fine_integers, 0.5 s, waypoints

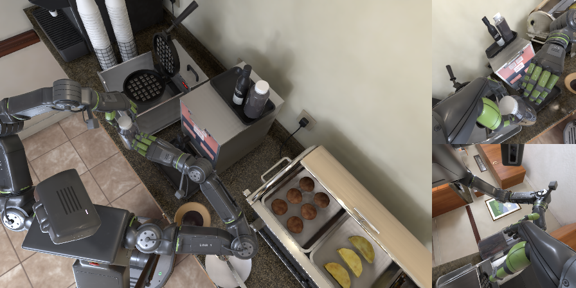R 320 -151 397, 52 58 -63, -14 78 61, 95, tips 15 -8 124, 21 101 125, 4 102 125, -13 102 122, -28 100 105. L 367 -67 482, -2 -2 -100, -67 74 0, 36, tips 17 -20 124, 25 -72 125, 7 -70 125, -10 -43 56, -22 -41 51. Camera -59 -375 1285, 45 -1 -90, 15 -98 9
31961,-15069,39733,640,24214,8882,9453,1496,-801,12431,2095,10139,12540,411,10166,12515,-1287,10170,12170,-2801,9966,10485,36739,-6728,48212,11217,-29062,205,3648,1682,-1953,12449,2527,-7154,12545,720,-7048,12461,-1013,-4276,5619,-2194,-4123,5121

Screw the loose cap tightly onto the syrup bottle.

34288,-8302,40183,-4973,18301,4575,9448,1556,-882,12418,2143,10186,12481,414,10162,12519,-1282,10174,12166,-2821,10124,10450,36767,-6647,48430,11234,-29062,237,2137,2171,-6268,10736,2149,-4962,11844,611,-5121,11668,-1108,-4296,5637,-2156,-4128,5129
